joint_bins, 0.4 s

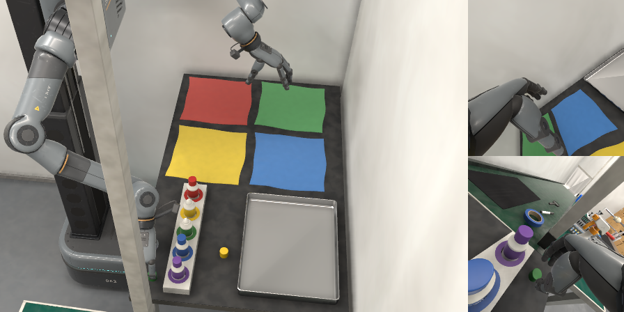R joints -26 56 -17 95 8 -65 117, 308 -587 57, 1 0 -100, 5 -100 0, 36, tips 17 20 124, 26 73 124, 6 73 124, -13 40 66. L joints 79 29 -68 81 -132 77 -111, 602 -75 345, 0 0 -100, -100 0 0, 96, tips 17 13 122, 29 -106 123, 6 -107 125, -18 -107 121. Torso joints 843. Base. Camera 587 -1446 1492, -4 68 -74, 100 9 2

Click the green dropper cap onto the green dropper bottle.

131 125 125 122 125 131 129 97 128 128 128 128 128 128 128 128 128 128 128 128 128 128 128 128 128 128 128 255 128 128 128 128 128 128 128 128 128 128 128 128 128 128 128 128
